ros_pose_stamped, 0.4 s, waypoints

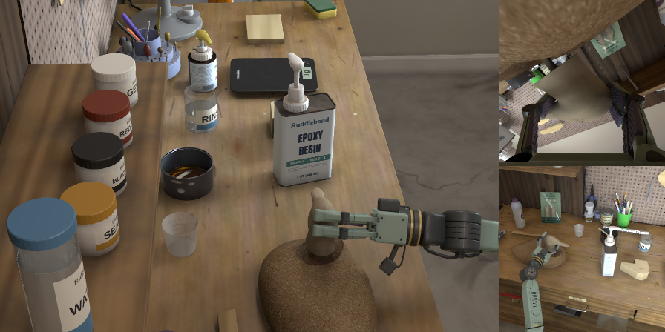R 777 -260 1043, 99 -15 4, 10 83 55, 84. Base. Camera 971 848 1980, -5 -80 -59, -100 7 0
pose: {position: {x: 0.7774, y: -0.2595, z: 1.0428}, orientation: {x: 0.250, y: 0.645, z: 0.157, w: 0.705}}
gripper: {position: 0.0843}
base: {forward: 0.0000, left: 0.0000, turn_left: 0.000}

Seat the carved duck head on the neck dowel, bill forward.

pose: {position: {x: 0.7774, y: -0.2594, z: 1.0323}, orientation: {x: 0.250, y: 0.645, z: 0.157, w: 0.705}}
gripper: {position: 0.0696}
base: {forward: 0.0004, left: -0.0004, turn_left: 0.000}
